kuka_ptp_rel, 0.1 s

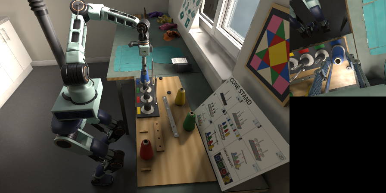R joints -93 53 -87 113 56 75 -15, 385 231 130, -2 0 -100, 0 100 0, 61. Torso joints 276. Base. Camera 352 -696 727, 2 74 -67, 100 -6 -3

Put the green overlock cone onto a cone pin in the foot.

PTP_REL {A1 -0.43, A2 -0.29, A3 -1.58, A4 -1.06, A5 -0.92, A6 1.74, A7 0.51}
